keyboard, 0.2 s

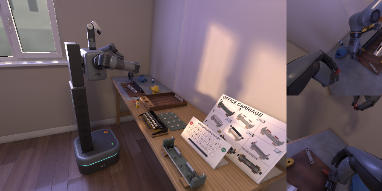R -131 567 1754, 1 100 -1, -46 1 89, 22, tips 16 27 123, 25 66 124, 6 66 124, -13 40 67. L -270 390 1863, 0 100 0, -98 0 -20, 8, tips 17 -34 123, 25 -61 124, 6 -56 125, -13 -41 60. Base. Camera 630, 2 41 91, 100 -5 0

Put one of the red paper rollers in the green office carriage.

R> f5 s1 L> x8
